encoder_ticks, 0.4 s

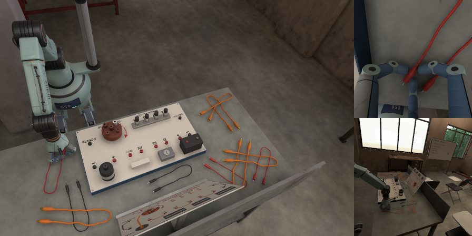R joints 7 20 100 1 48 102, 473 -57 0, 0 -1 -100, -33 -94 0, 23, tips 0 -19 132, 17 10 132, -17 10 132. Torso joints 128. Base. Camera 1153 115 1047, -52 32 -79, 40 91 10
2123,2271,3191,2064,2593,3208,23,0,-19,132,17,10,132,-17,10,132,128,0,0,2048

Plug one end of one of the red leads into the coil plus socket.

2123,2274,3192,2064,2588,3209,11,0,-14,132,11,7,132,-11,6,132,128,0,0,2048
